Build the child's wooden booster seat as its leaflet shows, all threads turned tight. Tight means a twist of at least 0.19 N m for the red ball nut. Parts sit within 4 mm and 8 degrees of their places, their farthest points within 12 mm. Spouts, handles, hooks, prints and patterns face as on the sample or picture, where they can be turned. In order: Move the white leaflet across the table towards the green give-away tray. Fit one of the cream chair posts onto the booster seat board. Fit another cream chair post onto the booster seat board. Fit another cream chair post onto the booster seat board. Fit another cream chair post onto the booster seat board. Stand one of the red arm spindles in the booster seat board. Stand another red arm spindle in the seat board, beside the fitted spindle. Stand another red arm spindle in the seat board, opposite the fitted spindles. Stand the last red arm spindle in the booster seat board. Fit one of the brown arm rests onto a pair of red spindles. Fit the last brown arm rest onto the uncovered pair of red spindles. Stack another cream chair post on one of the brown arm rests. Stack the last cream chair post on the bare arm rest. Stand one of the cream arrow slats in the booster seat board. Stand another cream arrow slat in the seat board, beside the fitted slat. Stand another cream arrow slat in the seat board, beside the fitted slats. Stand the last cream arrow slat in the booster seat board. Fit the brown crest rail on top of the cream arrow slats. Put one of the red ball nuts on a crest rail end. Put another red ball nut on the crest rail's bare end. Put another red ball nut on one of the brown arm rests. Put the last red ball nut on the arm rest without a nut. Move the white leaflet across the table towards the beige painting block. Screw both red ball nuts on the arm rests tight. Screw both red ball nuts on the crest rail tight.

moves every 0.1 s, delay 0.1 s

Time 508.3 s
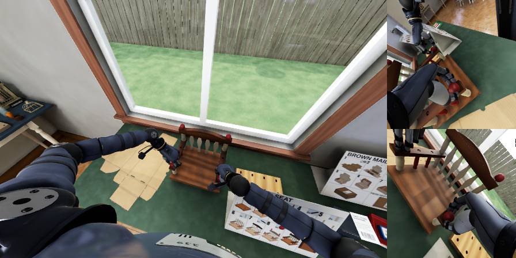C549 R535676315500600500485500599023t515528624i524565625m506566625r490540565l478539559e602618240 L470676335500600500411500545023t516473624i524435625m506435625r490460564l479461558e397594302 E514549

R500500501i497481493m499481492r500500497l501501498 Li497519493m499519491r500500497l501499498
R500500501500502500500t504537483r500500497l501501498 L501500500500502500500r500500497l501499498
R500500501500508500500t504535485i498482494m499483493l500500498 L501500500500508500500t505464484m500518492l500500498
R500500501500513500500t504532486i498483494m500484493r500501497l500500498 L501500500500513500500t505465485i498517494m500517493r500499497l500500498
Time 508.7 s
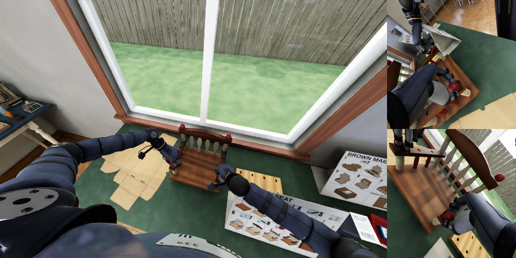C549 R535676315500600500486500599021t515529624i523565625m506566625r490540561l479540555e602618240 L470676335500600500411500546021t515471624i523435625m505435624r490459560l479460555e397594302 E514549

R501500501500515500500t504529488i498486495m500486494l500500498e488508497 L501500500500514501500t503467486m500515493l500500498
R501500501501515500500t505525491i498488496m500488495r500501498l500501498 L501500499500515501500t501469488i499515495m500514494r500499498l500499498
R501500501501515500500t505523493i498490497m500489496r500501498l500501498 L500500499500515500500t499472489i499514496m500512495
R501500500500513500500t506522493i499491498m500490496 L500500499500513500500t498473490m501511496r499499499l500499499
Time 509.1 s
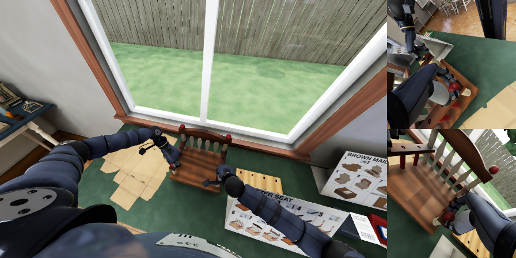C549 R535676315500600500507500600021t513528624i524564625m506566625r490541558l478540553e596622238 L470676335500600500423500563020t519471624i523435625m505436624r490458557l479460552e402595305 E514549

R501500500500508500500t506521494i499492498r500501499 L500500499500508500500t496475491i498513496m501510496l500499499
Rm499491497r499501499l500501499 Lt495476491m501509496r499499499
Rt507521494 Lt494477492i498512496r500499499
Rr500501499 Lt493477492
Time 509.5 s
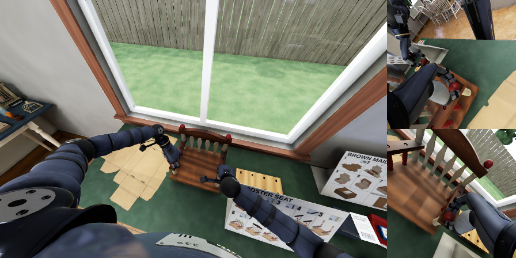C549 R535676315500600500519500598022t512528624i525563625m506565625r490542556l478542551e592624237 L470676335500600501431500572020t521471624i524435625m505437625r490457556l478458551e404595306 E514549

Rt505514497i498495499m500494498r500501500 Lt495485496i499508498m501506498
Rt501503500i500499500m500499500r500500501 Lt499496499i500502500m500501500
Rt500499500i500501500m500501500r500499500 Lt500501500i500499500m500499500
Rt500498500i500502500m500503500r500499500 Lt500502500i500497500m500497500
Rt500497500i500503500m500504500 Lt500503500i500496500m500496500
